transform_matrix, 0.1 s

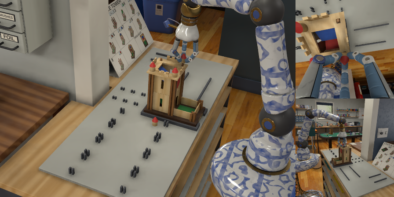R 448 -226 246, 4 -1 -100, -64 -77 -2, 14, tips 0 -16 146, 13 7 146, -12 7 145. Base. Camera 72 1104 991, 30 -77 -57, -92 -39 4
matrix: 0.765 -0.643 0.040 0.448 -0.643 -0.766 -0.013 -0.226 0.039 -0.016 -0.999 0.246; gripper: 0.014; thumb: 0.000 -0.016 0.146; index: 0.013 0.007 0.146; middle: -0.012 0.007 0.145
base: 0.000 0.000 0.000

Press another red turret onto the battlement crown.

matrix: 0.765 -0.643 0.041 0.449 -0.643 -0.766 -0.013 -0.226 0.040 -0.016 -0.999 0.238; gripper: 0.015; thumb: 0.000 0.009 0.131; index: -0.016 -0.011 0.122; middle: 0.015 -0.010 0.124
